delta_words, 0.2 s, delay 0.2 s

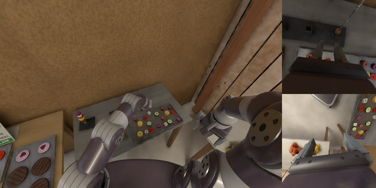R 307 526 223, 0 100 0, -64 0 77, 94. L -10 799 598, -23 82 53, 92 -1 40, 36. Base. Camera 910, 0 73 68, 100 0 0

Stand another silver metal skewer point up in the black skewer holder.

R left 1 tipaway 0 L left 52 down 9 near 54 tipnear 7 ccw 14 tipright 24 B500500500
